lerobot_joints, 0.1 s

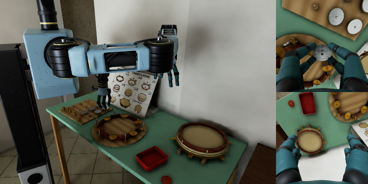R joints 92 31 -83 85 -89 98 144, 523 -125 363, 0 0 -100, 0 100 0, 112, tips 19 -66 131, 19 66 131, -19 66 131, -19 -66 131. L joints 53 71 -93 124 -123 67 105, 320 261 101, -1 0 -100, 70 71 -1, 24, tips 19 21 131, 19 -20 131, -19 -21 131, -19 22 131. Torso joints 862. Base. Camera 8 -817 651, 43 82 -38, 89 -46 0
{"right_j1.pos": 91.9, "right_j2.pos": 30.9, "right_j3.pos": -83.0, "right_j4.pos": 84.7, "right_j5.pos": -89.2, "right_j6.pos": 98.2, "right_j7.pos": 144.0, "right_grip.pos": 100, "right_thumb_x.pos": 18.6, "right_thumb_y.pos": -65.9, "right_thumb_z.pos": 131.2, "right_index_x.pos": 18.6, "right_index_y.pos": 65.7, "right_index_z.pos": 131.2, "right_middle_x.pos": -18.6, "right_middle_y.pos": 65.7, "right_middle_z.pos": 131.2, "right_ring_x.pos": -18.6, "right_ring_y.pos": -65.7, "right_ring_z.pos": 131.2, "left_j1.pos": 52.9, "left_j2.pos": 70.7, "left_j3.pos": -93.1, "left_j4.pos": 123.5, "left_j5.pos": -123.0, "left_j6.pos": 66.5, "left_j7.pos": 105.4, "left_grip.pos": 22, "left_thumb_x.pos": 19.2, "left_thumb_y.pos": 20.5, "left_thumb_z.pos": 130.8, "left_index_x.pos": 18.6, "left_index_y.pos": -20.1, "left_index_z.pos": 131.1, "left_middle_x.pos": -18.6, "left_middle_y.pos": -21.2, "left_middle_z.pos": 130.9, "left_ring_x.pos": -18.6, "left_ring_y.pos": 22.0, "left_ring_z.pos": 130.8, "t1.pos": 861.8, "forward.pos": 0.0, "left.pos": 0.0, "turn_left.pos": 0.0}

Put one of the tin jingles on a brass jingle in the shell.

{"right_j1.pos": 91.9, "right_j2.pos": 31.0, "right_j3.pos": -83.0, "right_j4.pos": 84.9, "right_j5.pos": -89.1, "right_j6.pos": 98.2, "right_j7.pos": 144.1, "right_grip.pos": 100, "right_thumb_x.pos": 18.6, "right_thumb_y.pos": -65.8, "right_thumb_z.pos": 131.2, "right_index_x.pos": 18.6, "right_index_y.pos": 65.7, "right_index_z.pos": 131.2, "right_middle_x.pos": -18.6, "right_middle_y.pos": 65.7, "right_middle_z.pos": 131.2, "right_ring_x.pos": -18.6, "right_ring_y.pos": -65.7, "right_ring_z.pos": 131.2, "left_j1.pos": 55.8, "left_j2.pos": 57.0, "left_j3.pos": -89.6, "left_j4.pos": 111.6, "left_j5.pos": -119.0, "left_j6.pos": 71.0, "left_j7.pos": 107.3, "left_grip.pos": 9, "left_thumb_x.pos": 18.7, "left_thumb_y.pos": 10.7, "left_thumb_z.pos": 127.9, "left_index_x.pos": 18.6, "left_index_y.pos": -2.7, "left_index_z.pos": 125.2, "left_middle_x.pos": -18.6, "left_middle_y.pos": -4.6, "left_middle_z.pos": 125.1, "left_ring_x.pos": -18.6, "left_ring_y.pos": 6.1, "left_ring_z.pos": 125.8, "t1.pos": 861.9, "forward.pos": -0.1, "left.pos": -0.1, "turn_left.pos": 0.0}
